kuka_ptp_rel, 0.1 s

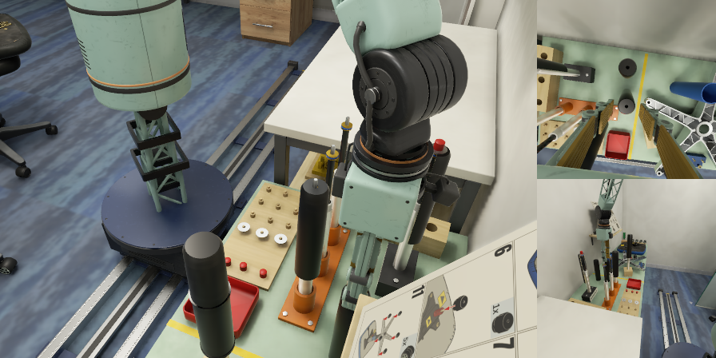R joints 86 64 79 0 37 -35, 100 -922 256, 0 0 -100, -78 -63 0, 64. Torso joints 218. Base. Camera -213 -1197 799, 36 67 -65, 88 -48 0

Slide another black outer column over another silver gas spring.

PTP_REL {A1 0.02, A2 1.00, A3 -0.41, A4 0.00, A5 -0.58, A6 -0.02}
